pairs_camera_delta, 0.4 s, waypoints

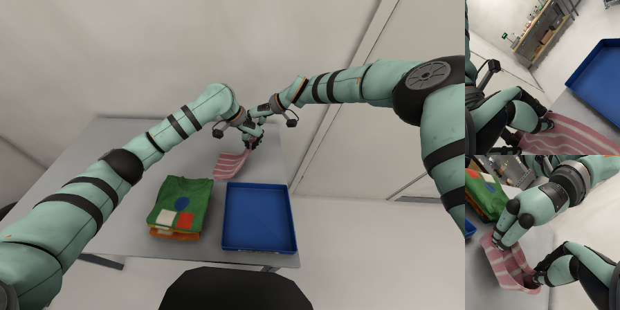R 74 -98 634, -11 53 84, -97 -23 2, 0, tips 13 33 106, 18 44 106, 3 40 106. L 63 -29 584, 1 58 81, -100 -5 5, 0, tips 13 -30 106, 17 -44 106, 4 -41 106. Base. Camera 595, -1 -64 -77

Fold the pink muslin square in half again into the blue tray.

R: position x=-30 y=-33 z=-46 rotation rx=-1.0 ry=+0.9 rz=-0.5 thumb thumb_x=+1 thumb_y=+10 thumb_z=-3 index index_x=-1 index_y=-8 index_z=-2 middle middle_x=+1 middle_y=-4 middle_z=-2 | L: position x=-28 y=-31 z=-45 rotation rx=-0.5 ry=-0.4 rz=-0.3 thumb thumb_x=+2 thumb_y=-19 thumb_z=-7 index index_x=+0 index_y=+11 index_z=-4 middle middle_x=+0 middle_y=+6 middle_z=-4 | base forward=+0 left=+0 turn_left=+0.0
